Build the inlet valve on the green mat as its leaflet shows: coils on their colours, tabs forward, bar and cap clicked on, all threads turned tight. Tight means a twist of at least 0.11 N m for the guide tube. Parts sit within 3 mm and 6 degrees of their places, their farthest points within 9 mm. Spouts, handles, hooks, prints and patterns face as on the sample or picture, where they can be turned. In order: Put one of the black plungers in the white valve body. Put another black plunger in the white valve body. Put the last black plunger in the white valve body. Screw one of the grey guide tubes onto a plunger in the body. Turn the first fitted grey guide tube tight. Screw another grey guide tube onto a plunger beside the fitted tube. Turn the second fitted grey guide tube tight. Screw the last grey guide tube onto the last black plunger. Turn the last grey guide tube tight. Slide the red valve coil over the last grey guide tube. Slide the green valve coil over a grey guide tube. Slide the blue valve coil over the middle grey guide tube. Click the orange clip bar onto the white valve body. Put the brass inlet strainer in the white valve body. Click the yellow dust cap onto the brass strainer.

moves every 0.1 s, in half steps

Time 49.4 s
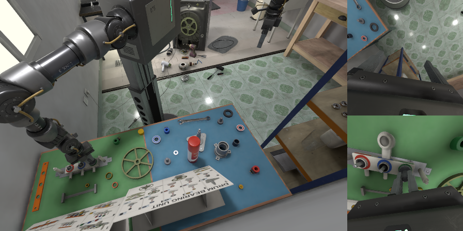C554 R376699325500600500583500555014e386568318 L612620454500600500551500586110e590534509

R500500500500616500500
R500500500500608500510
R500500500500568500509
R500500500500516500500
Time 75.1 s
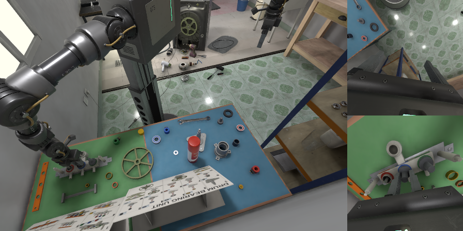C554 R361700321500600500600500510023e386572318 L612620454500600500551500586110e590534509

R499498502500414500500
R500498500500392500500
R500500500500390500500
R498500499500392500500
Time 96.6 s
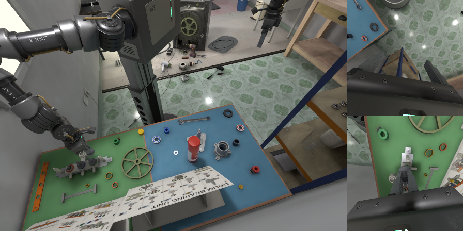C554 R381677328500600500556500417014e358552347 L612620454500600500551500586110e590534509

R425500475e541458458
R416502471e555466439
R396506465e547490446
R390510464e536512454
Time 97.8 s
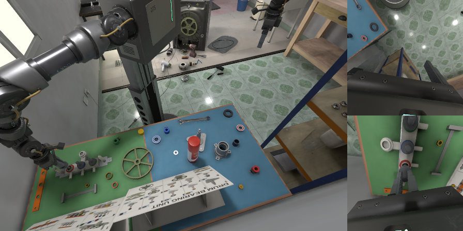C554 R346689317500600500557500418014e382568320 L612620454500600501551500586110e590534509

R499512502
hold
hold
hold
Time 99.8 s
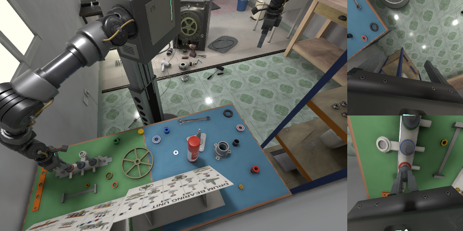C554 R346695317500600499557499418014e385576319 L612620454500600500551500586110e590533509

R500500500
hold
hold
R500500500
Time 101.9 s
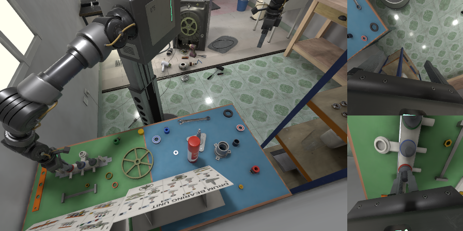C554 R346699317500600501557500418014e385581319 L612620454500600500551500586110e590534509

R500502500500510500500
R500502500500548500500
R500502500500586500500
R500502500500606500500
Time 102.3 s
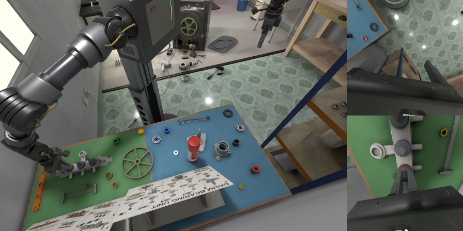C554 R346699317500600500529500404014e385581319 L612620454500600500551500586110e590534509

R500502500500610500500
R500502500500610500500
R500502500502608501500
R500502500502608501500
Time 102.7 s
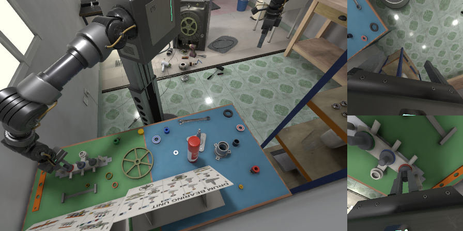C554 R346699317500600500453500412014e385580319 L612620454500600500551500586110e590534509

R500502500500610500500
R500502500500610500500
R499502502502610501500
R499502502502610501500
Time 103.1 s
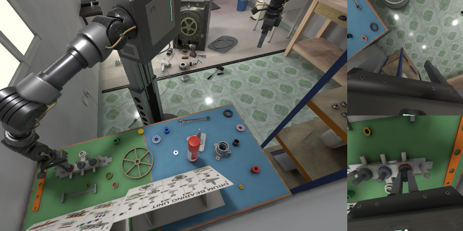C554 R346699317500600500404500471014e385580319 L612620454500600500551500586110e590534509

R501502503502610501500
R501502503502610501500
R501502503500610500500
R501502503500608500500
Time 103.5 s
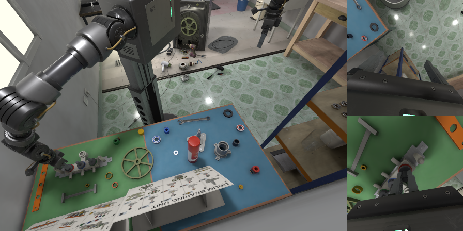C554 R346699317500600500412500548014e384580319 L612620454500600500551500586110e590534509

R502502501502608501500
R502502501502610501500
R502502501500610500500
R502502501500610500500
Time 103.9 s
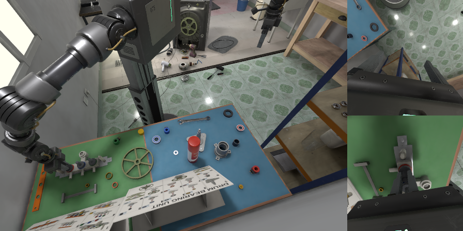C554 R346699317500600500472500596014e384580319 L612620454500600500551500586110e590534509

R502502501500610500500
R502502501500610500500
R502502501500610500500
R502502501500610500500
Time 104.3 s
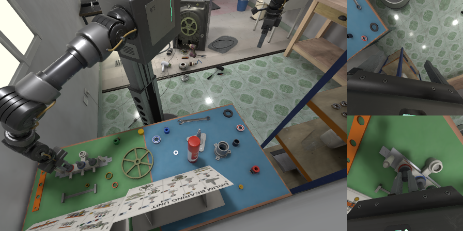C554 R346699317500600500548500588014e384580319 L612620454500600500551500586110e590534509

R502502501500610500500
R502502501500610500500
R502502501500598500510
R500500500500558500509
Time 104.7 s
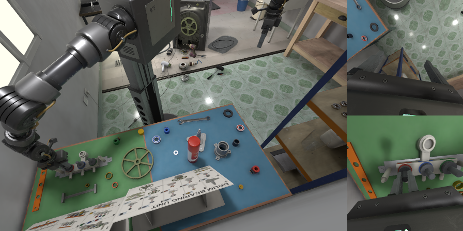C554 R346699317500600500595500531014e384580319 L612620454500600500551500586110e590534509

R500500500500508500500
R501500498500450500500
R501500498500408500500
R500500500500388500500
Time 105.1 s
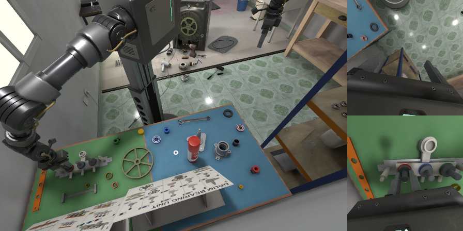C554 R346700317500600500584500554023e384580319 L612620454500600500551500586110e590534509

R499498502500388500500
R499500502500386500500
R500500500500386500500
R500500500500388500500
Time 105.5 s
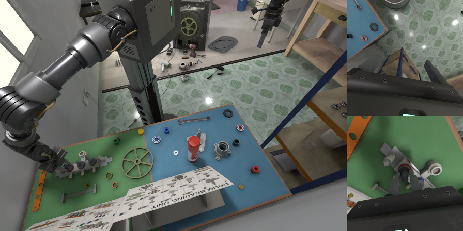C554 R346700317500600500519500598023e384580319 L612620454500600500551500586110e590534509

R500498500500386500500
R500500500500386500500
R500500500500386500500
R500500500500386500500
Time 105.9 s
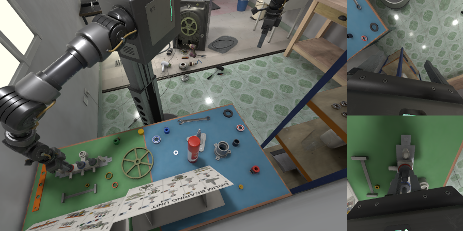C554 R346699317500600500442500581023e384580319 L612620454500600500551500586110e590534509

R500500500500386500500
R500500500500386500500
R500500500500388500500
R500498500501386498500
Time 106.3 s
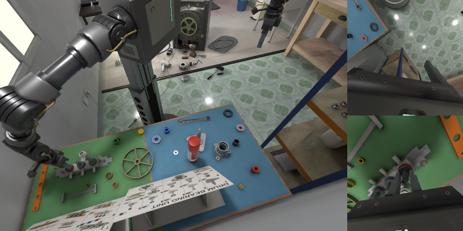C554 R346700317500600500401500513023e384580319 L612620454500600500551500586110e590534509

R500498500501386498500
R499500502500386500500
R499500502498388499500
R500500500500388500500
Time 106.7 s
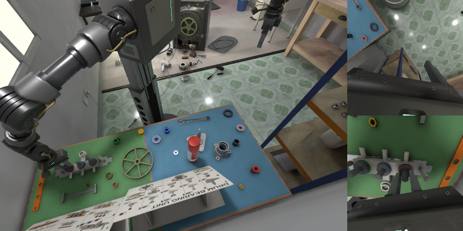C554 R346699317500600500422500437023e384580319 L612620454500600500551500586110e590534509

R500500500500396500477
R503500499500428500500
R500500500500466500500
hold
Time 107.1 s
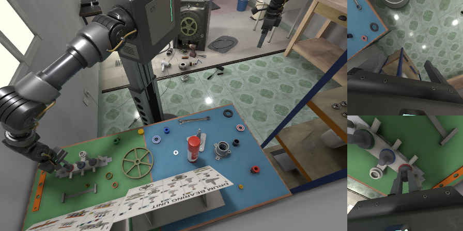C554 R346699317500600500465500406014e384580319 L612620454500600500551500586110e590534509

hold
R500500500500500500500
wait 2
R500500500500546500500
R500500500500592500500
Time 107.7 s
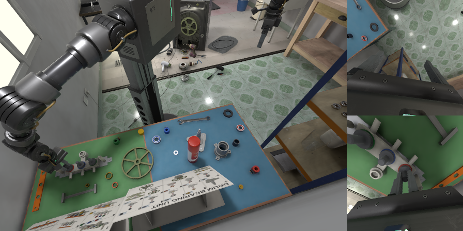C554 R346699317500600500455500411014e384580319 L612620454500600500551500586110e590534509

R500500500500614500500
R500500500500616500500
R500500500500616500500
R500500500500616500500
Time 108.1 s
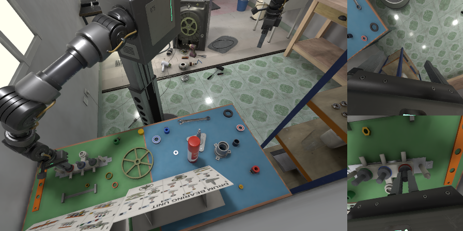C554 R346700317500600500404500473014e384580320 L612620454500600500551500586110e590534509

R500500500500614500500
R500500500500616500500
R500500500500618500500
R500500500500616500500
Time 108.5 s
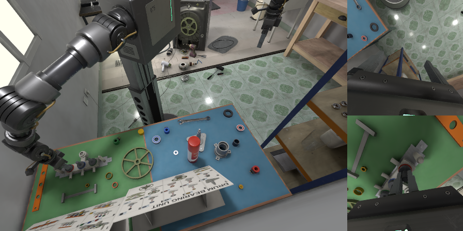C554 R346700317500600500415500552014e384580320 L612620454500600500551500586110e590534509

R500500500500616500500
R500500500500614500500
R500500500500614500500
R500500500500616500500
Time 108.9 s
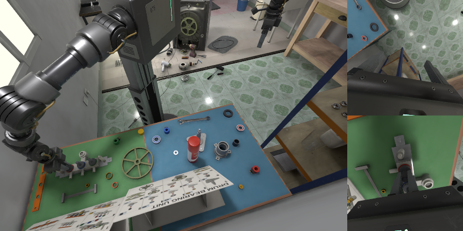C554 R346700317500600500481500598014e384580320 L612620454500600500551500586110e590534509

R500500500500616500500
R500500500500618500500
R500500500500616500500
R500500500500616500500
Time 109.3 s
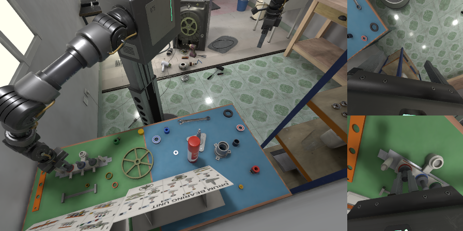C554 R346700317500600500560500580014e383580320 L612620454500600500551500586110e590534509

R500500500500614500500
R500500500500608500510
R500500500500566500509
R500498500500514500500
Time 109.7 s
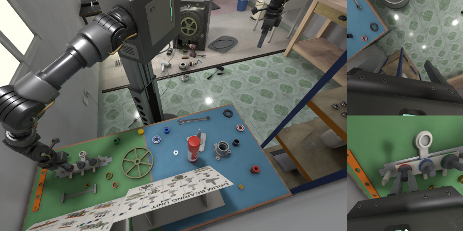C554 R346700317500600500597500523021e383580320 L612620454500600500551500586110e590534509

R500498500500454500500
R500500500500412500500
R501500503500390500500
R501500503500386500500
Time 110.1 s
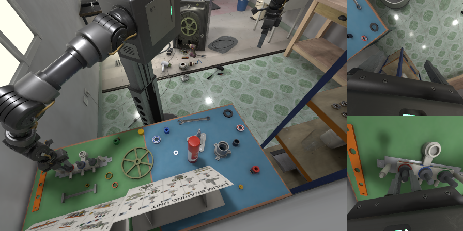C554 R346700317500600500574500568023e383580320 L612620454500600500551500586110e590534509

R500500500500386500500
R498500499500386500500
R500500500500388500500
R500500500500386500500
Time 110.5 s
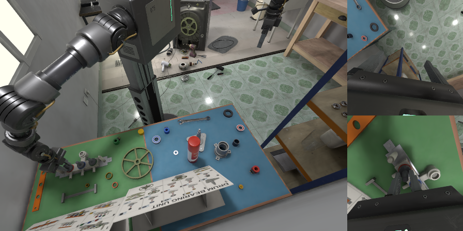C554 R346700317500600500501500600023e383580320 L612620454500600500551500586110e590534509

R500500500500386500500
R500498500500386500500
R502500501500388500500
R500500500500386500500
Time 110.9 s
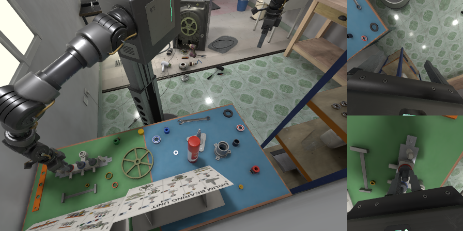C554 R346700317500600500428500570023e383580320 L612620454500600500551500586110e590534509

R500500500500386500500
R500500500500386500500
R500500500500386500500
R500500500498386499500
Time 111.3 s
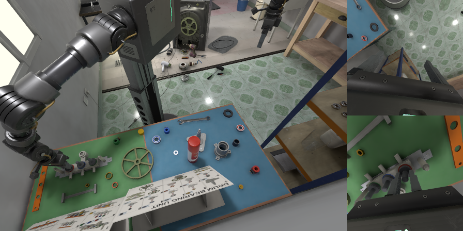C554 R346700317500600500400500495023e384580320 L612620454500600500551500586110e590534509

R500498500498386499500
R499498502500386500500
R500500500500386500500
R500500500500394500477
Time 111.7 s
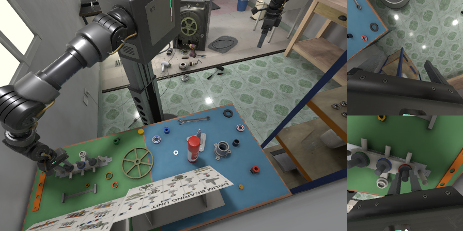C554 R346700317500600500435500424023e383580320 L612620454500600500551500586110e590534509

R499500502500428500500
R499500502500464500500
hold
R500500500
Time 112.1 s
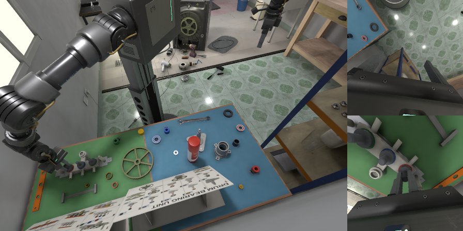C554 R346700317500600500465500406014e383580320 L612620454500600500551500586110e590534509

hold
hold
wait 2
R500500500500544500500
R500500500502588501500
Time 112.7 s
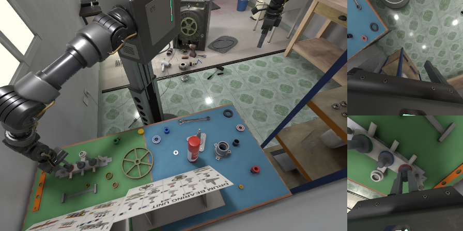C554 R346700317500600500446500416014e383580320 L612620454500600500551500586110e590534509

R500500500502608501500
R500500500500610500500
R500500500500612500500
R500500500500610500500
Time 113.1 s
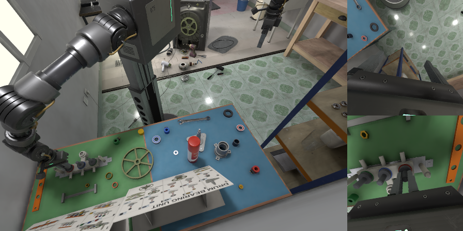C554 R346700317500600500402500478014e383580320 L612620454500600500551500586110e590534509

R500500500500610500500
R500500500500612500500
R500500500500612500500
R500500500500612500500
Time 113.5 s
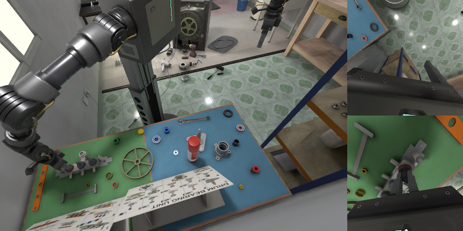C554 R346700317500600500416500555014e383580320 L612620454500600500551500586110e590534509

R502500501500612500500
R502500501500614500500
R500500500500612500500
R502500501500610500500
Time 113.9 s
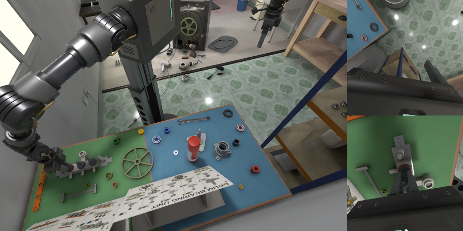C554 R346700317500600500481500598014e383579320 L612620454500600500551500586110e590534509

R502500501500612500500
R500500500500614500500
R497500501500612500500
R499500502500608500500
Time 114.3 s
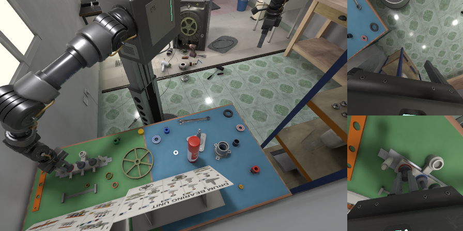C554 R346700317500600500557500582015e383579320 L612620454500600500551500586110e590534509

R500500500500596500500
R500500500500574500500
R500500500500552500500
R500500500500534500500
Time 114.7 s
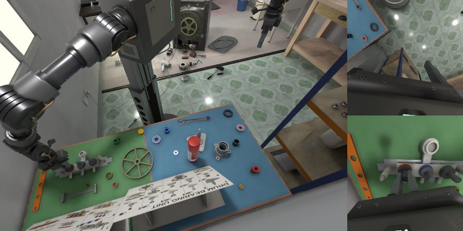C554 R346700317500600500588500547014e383579320 L612620454500600500551500586110e590534509

R500500500500518500500
hold
hold
R500500500500522500500
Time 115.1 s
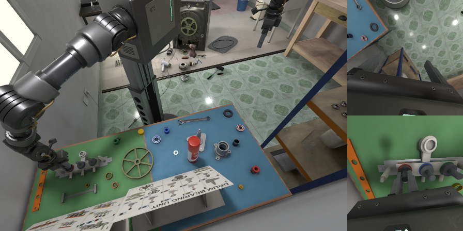C554 R346700317500600500591500541014e383579320 L612620454500600500551500586110e590534509

R500500500500542500500
R500500500500542500500
R500500500500532500500
R500500500500518500500
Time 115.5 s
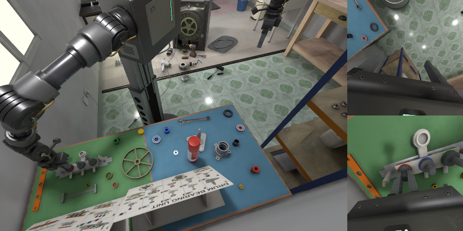C554 R346700317500600500599500517014e383579320 L612620454500600500551500586110e590534509

hold
hold
R500500500500500500510
R500500500500500500508
hold
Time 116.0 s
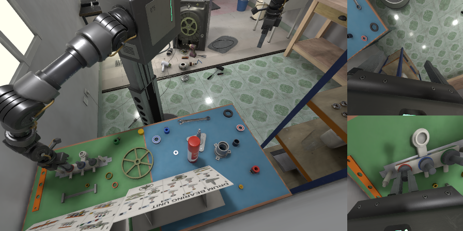C554 R346700317500600500599500516021e383579320 L612620454500600500551500586110e590534509

hold
hold
R501492503
R501482503
R500466500
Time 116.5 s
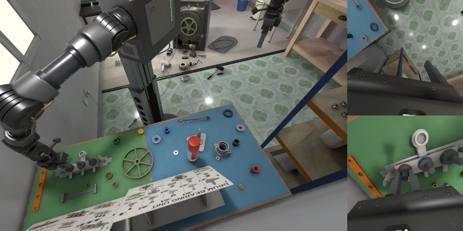C554 R346698317500600500599500516022e384578320 L612620454500600500551500586110e590534509

R504454500
R523452499
R550460500500500500529
R576476498500498500500
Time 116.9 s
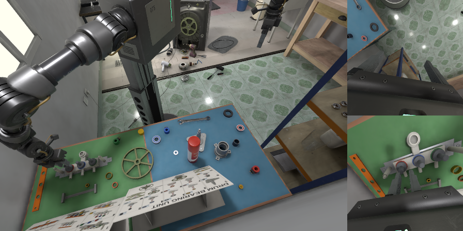C554 R351689317500600500599500516028e388569316 L612620454500600500551500586110e590534509

R595492497501494498500
R607506496501482498500
R607512496500470500500e511470497
R595516497500464500500e508482498
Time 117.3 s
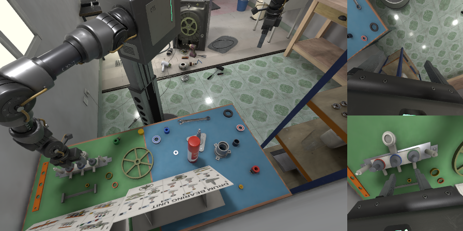C554 R371690316500600500596500527051e393561314 L612620454500600500551500586110e590534509

R582516496500464500500e503494499
R556512501500472500500e506502497
R539508498501480498500e500502500
R521506500500488500500e500504500
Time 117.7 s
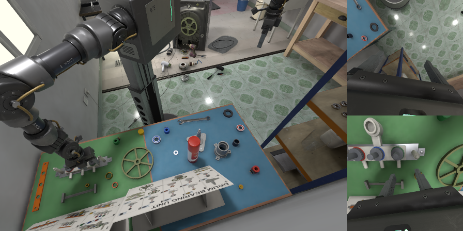C554 R384692315500600500588500547051e394560314 L612620454500600500551500586110e590534509

R512504499500494500500
hold
hold
hold
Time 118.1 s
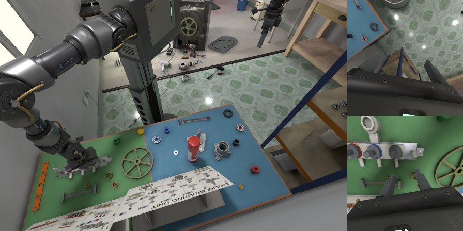C554 R386693315500600500587500549051e394560314 L612620454500600500551500586110e590534509

B504500503
B516500510
B532500518
R510498499 B546500519
